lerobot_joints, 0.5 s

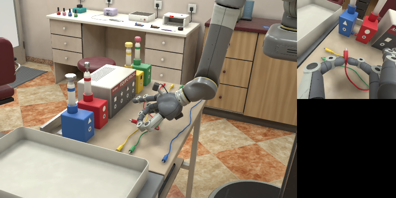R joints -62 65 -6 110 55 -52 97, 516 442 77, 76 25 -60, 39 -91 11, 6, tips 0 -17 158, 30 110 169, 0 12 160, -30 108 170. Torso joints 914. Camera 77 1376 651, 36 -83 -42, -91 -42 5
{"j1.pos": -62.4, "j2.pos": 64.8, "j3.pos": -6.2, "j4.pos": 109.6, "j5.pos": 54.9, "j6.pos": -52.4, "j7.pos": 96.5, "grip.pos": 4, "thumb_x.pos": 0.0, "thumb_y.pos": -17.1, "thumb_z.pos": 158.3, "index_x.pos": 30.3, "index_y.pos": 109.9, "index_z.pos": 168.7, "middle_x.pos": 0.0, "middle_y.pos": 12.2, "middle_z.pos": 160.4, "ring_x.pos": -30.3, "ring_y.pos": 107.7, "ring_z.pos": 169.8, "t1.pos": 913.8}

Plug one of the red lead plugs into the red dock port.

{"j1.pos": -61.1, "j2.pos": 66.2, "j3.pos": -9.1, "j4.pos": 95.7, "j5.pos": 90.2, "j6.pos": -34.6, "j7.pos": 64.4, "grip.pos": 0, "thumb_x.pos": 0.0, "thumb_y.pos": -2.1, "thumb_z.pos": 148.4, "index_x.pos": 30.3, "index_y.pos": 104.6, "index_z.pos": 171.1, "middle_x.pos": 0.0, "middle_y.pos": -10.3, "middle_z.pos": 145.9, "ring_x.pos": -30.3, "ring_y.pos": 105.7, "ring_z.pos": 170.8, "t1.pos": 913.9}
